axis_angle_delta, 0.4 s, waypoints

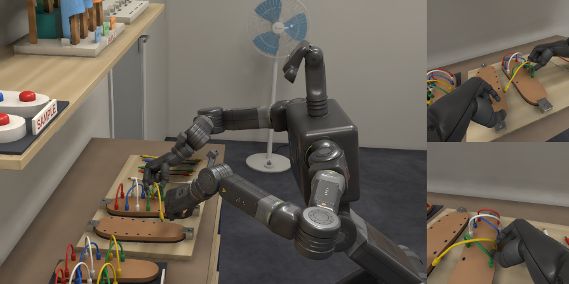R 548 31 60, 16 52 -84, 96 -28 0, 5, tips 17 33 124, 16 60 125, 7 45 63, -10 43 56, -22 41 51. L 462 216 88, -7 -47 -88, -99 15 0, 10, tips 15 -29 124, 15 -64 125, 7 -44 74, -10 -41 66, -21 -39 60. Base. Camera 469 1746 911, -6 -93 -37, -100 5 3

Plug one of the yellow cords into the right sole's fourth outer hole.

right position: -0.1 0.2 1.5; rotation: -0.95 0.31 -0.01 12.3; gripper: 0.6; thumb: -0.1 -0.1 0.0; index: 0.0 0.1 0.0; middle: 0.0 -0.1 0.5; ring: 0.0 -0.4 0.5; little: 0.0 -0.1 0.5
left position: 0.0 0.0 -0.1; gripper: 1.1; thumb: 0.0 0.0 0.0; index: 0.0 0.0 0.0; middle: 0.0 0.0 -0.1; ring: 0.0 0.0 0.0; little: 0.0 0.0 0.0
base: 0.0 0.0 0.0
